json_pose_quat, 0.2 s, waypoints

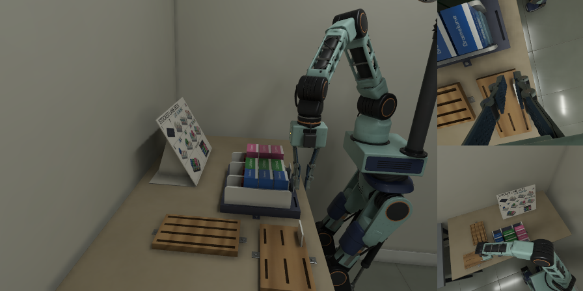R 352 409 143, -1 0 -100, -100 1 1, 17. Base. Camera 514 1277 570, 10 -93 -35, -99 -11 2
{"arm": {"position": [0.352, 0.409, 0.143], "rotation": [0.004, 0.705, -0.709, -0.007], "gripper": 0.017}, "base": [0.000, 0.000, 0.000]}

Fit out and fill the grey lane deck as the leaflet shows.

{"arm": {"position": [0.357, 0.460, 0.123], "rotation": [-0.001, 0.702, -0.712, -0.007], "gripper": 0.020}}
